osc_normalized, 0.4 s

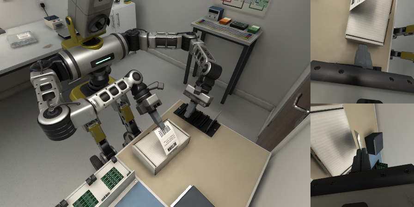R 486 -5 170, 78 -1 -62, 62 -2 78, 0. L 507 142 138, -1 -50 -87, -100 2 0, 0. Base. Camera 748 -314 707, -48 50 -72, 70 71 3

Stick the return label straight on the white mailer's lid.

[-0.049, 0.029, -0.002, 0.000, -0.006, 0.002, 1.00, 0.000, 0.000, 0.000, 0.000, 0.000, 0.000, 1.00, 0.000, 0.000, 0.000]
